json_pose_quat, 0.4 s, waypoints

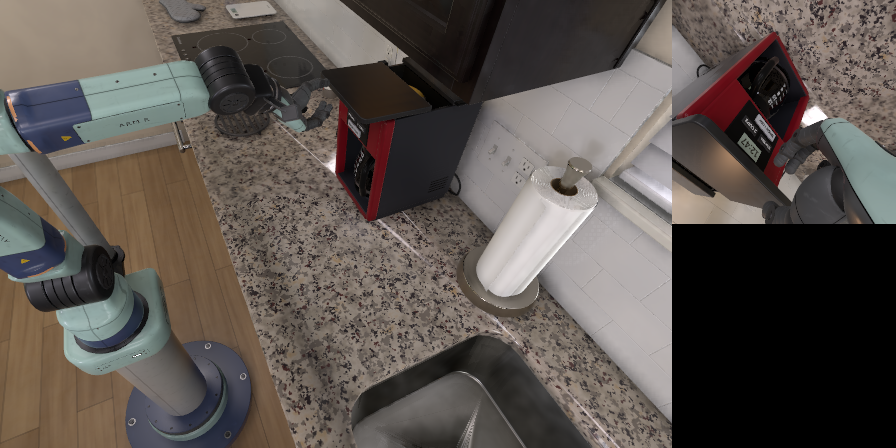R -16 565 329, -41 91 4, -2 4 -100, 36, tips 15 21 124, 23 72 126, 6 72 125, -10 40 66, -21 39 60. Camera 589 285 719, -57 31 -76, 43 90 5
{"arm": {"position": [-0.016, 0.565, 0.329], "rotation": [0.706, -0.676, -0.146, 0.152], "gripper": 0.036, "thumb": [0.015, 0.021, 0.124], "index": [0.023, 0.072, 0.126], "middle": [0.006, 0.072, 0.125], "ring": [-0.010, 0.040, 0.066], "little": [-0.021, 0.039, 0.060]}}

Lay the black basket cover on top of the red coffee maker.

{"arm": {"position": [-0.022, 0.565, 0.346], "rotation": [0.716, -0.663, -0.150, 0.161], "gripper": 0.037, "middle": [0.006, 0.073, 0.125]}}
